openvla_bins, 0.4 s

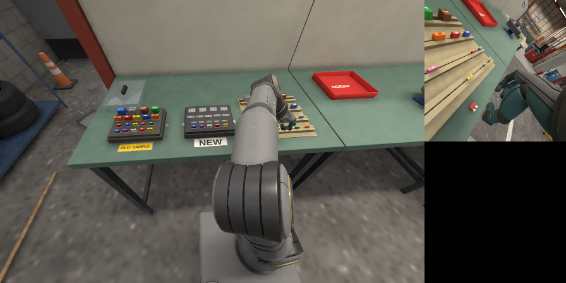R 244 -38 580, 0 62 78, 99 -9 7, 17, tips 14 19 91, 14 60 92, 5 37 63. Base. Camera 506, 0 -62 -78

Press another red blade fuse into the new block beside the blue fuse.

128 150 155 128 128 128 53 128 128 128 128 128 128 128 128 128 128 128 128
